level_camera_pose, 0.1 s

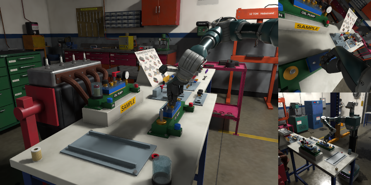R 146 295 832, 0 100 0, -27 0 96, 0, tips 14 42 123, 23 49 125, 6 50 125, -10 42 57, -22 41 52. Base. Camera 392, 0 28 96, 100 1 0
R536574458500600500473500596000t500500500i500500500m500500500r500500500l500500500 B500500500

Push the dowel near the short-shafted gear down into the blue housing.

R537574458501600500473500596000t502509497i499496498m500496498l501500500
